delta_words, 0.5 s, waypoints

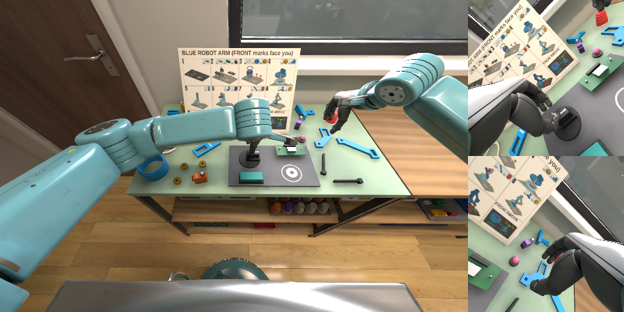R 316 345 389, 0 100 0, 11 0 99, 49, tips 16 14 124, 21 79 126, 4 79 126. L 57 388 328, 2 100 0, -3 0 -100, 28, tips 15 -25 124, 22 -67 125, 5 -67 125. Base. Camera 1274, 0 80 59, 100 0 0

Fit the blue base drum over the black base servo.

R right 0 open 1t500500500i500500500m500500500 L left 37 up 5 tipnear 3 cw 5 tipleft 1 open 6t500503500i499496500m500497500 B500500500
